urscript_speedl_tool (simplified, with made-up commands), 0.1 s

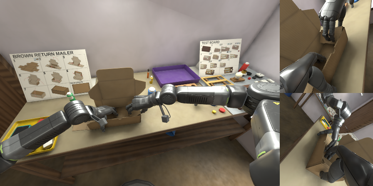R -13 484 359, -21 94 28, -98 -19 -10, 47, tips 15 17 124, 23 78 125, 6 79 125, -10 40 63, -22 39 57. L -156 523 318, 6 100 -4, -46 -1 -89, 96, tips 16 7 123, 21 -105 124, 4 -106 126, -13 -106 122, -28 -104 102. Base. Camera 541, 1 69 73, 100 -2 0

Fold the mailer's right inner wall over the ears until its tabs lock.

right: speedl(in_tool([0.001, -0.012, 0.020, 0.47, 0.03, -0.04]), a=5)
right: rq_move(154)
right: set_thumb([0.001, 0.007, -0.010])
right: set_index([0.003, -0.012, -0.011])
right: set_middle([0.000, -0.013, -0.010])
right: set_ring([0.000, 0.000, 0.000])
right: set_little([0.000, 0.000, 0.000])
left: speedl(in_tool([0.000, 0.000, 0.000, 0.00, 0.00, 0.00]), a=5)
left: rq_move(33)
left: set_thumb([0.000, 0.000, 0.000])
left: set_index([0.000, 0.000, 0.000])
left: set_middle([0.000, 0.000, 0.000])
left: set_ring([0.000, 0.000, 0.000])
left: set_little([0.000, 0.000, 0.000])
set_base([0.000, 0.000, 0.00])
